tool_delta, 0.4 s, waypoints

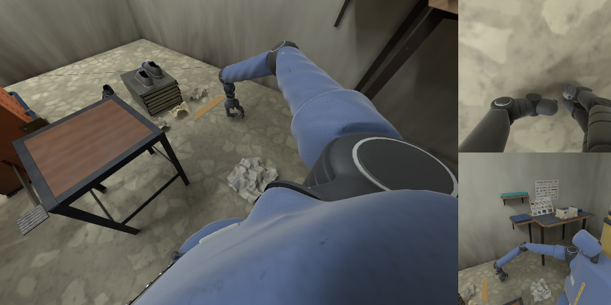R 35 842 942, 13 99 3, 97 -13 21, 22, tips 0 22 139, 15 67 178, -15 66 178. Base. Head -34 54. Camera 854, 0 82 58, 100 0 0

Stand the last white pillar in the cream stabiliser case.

R500500498501500500497t500500502i500496500m500500501 B500500500
